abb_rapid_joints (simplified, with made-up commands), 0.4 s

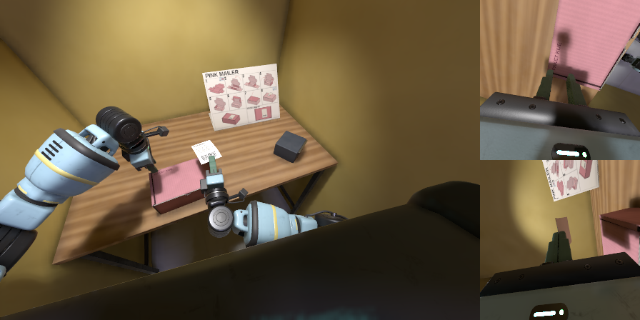R joints 47 12 -71 102 119 76 -5, 513 -11 182, 100 -4 8, 8 5 -100, 0. L joints 79 30 -58 90 55 -99 -33, 563 198 155, 17 3 -98, -97 -18 -17, 27. Torso joints 470. Base. Camera 146 -19 605, 63 -16 -76, -24 -97 0
T_ROB_R: MoveAbsJ [46.8,12.4,-71.5,102.1,119.0,75.7,-4.9], v10, fine, tool0;
T_ROB_R: g_MoveTo 0.2;
T_ROB_L: MoveAbsJ [78.7,30.5,-58.0,89.7,55.1,-99.3,-32.6], v10, fine, tool0;
T_ROB_L: g_MoveTo 26.6;
Set_torso [469.8];
Set_base [0.0,0.0,0.0];

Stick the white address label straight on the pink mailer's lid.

T_ROB_R: MoveAbsJ [46.6,-6.1,-71.0,87.3,124.9,83.6,-15.1], v300, fine, tool0;
T_ROB_R: g_MoveTo 0.0;
T_ROB_L: MoveAbsJ [78.7,30.5,-57.9,89.8,55.2,-99.3,-32.5], v10, fine, tool0;
